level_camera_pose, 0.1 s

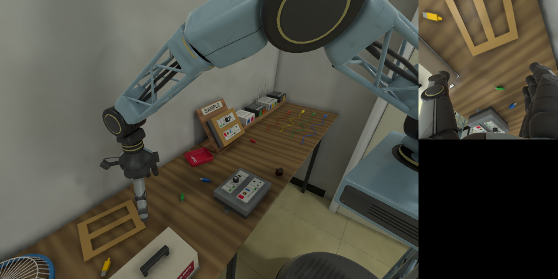R -224 507 488, 2 100 0, -20 0 98, 152, tips 0 -96 173, 30 95 176, 0 95 175, -30 95 176. Camera 1431, -1 53 85, 100 2 0
R444627372502600500480500598152t500500500i500500500m500500500r500500500

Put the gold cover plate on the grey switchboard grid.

R431627367501600500458500591152
